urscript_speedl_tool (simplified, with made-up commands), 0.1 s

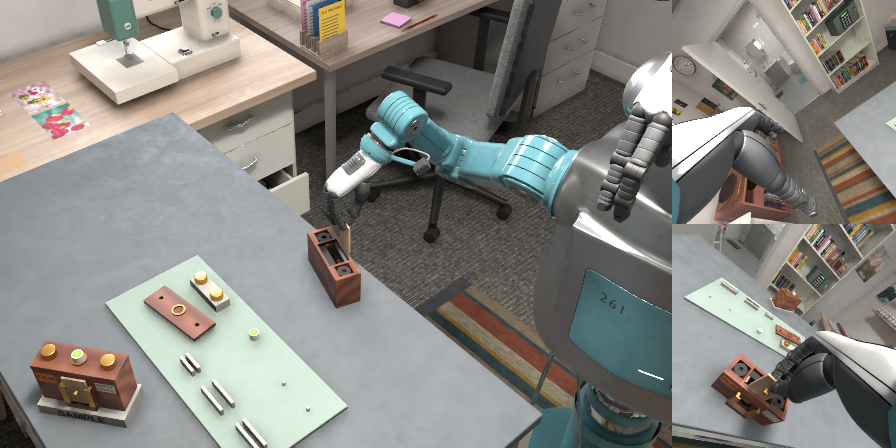R 11 899 1027, -6 100 -3, -92 -6 -40, 0, tips 15 39 124, 23 53 126, 7 53 126. L 286 434 556, -7 99 -8, 66 11 74, 96, tips 15 12 123, 21 -106 124, 4 -106 125. Base. Camera 1048, 0 66 75, 100 1 0

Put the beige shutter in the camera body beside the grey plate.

right: speedl(in_tool([-0.003, -0.005, 0.003, -0.02, 0.04, 0.02]), a=5)
right: rq_move(255)
right: set_thumb([0.000, 0.000, 0.000])
right: set_index([0.000, 0.000, 0.000])
right: set_middle([0.000, 0.000, 0.000])
left: speedl(in_tool([0.000, 0.000, 0.000, 0.00, 0.00, 0.00]), a=5)
left: rq_move(0)
left: set_thumb([0.000, 0.000, 0.000])
left: set_index([0.000, 0.000, 0.000])
left: set_middle([0.000, 0.000, 0.000])
set_base([0.000, 0.000, 0.00])
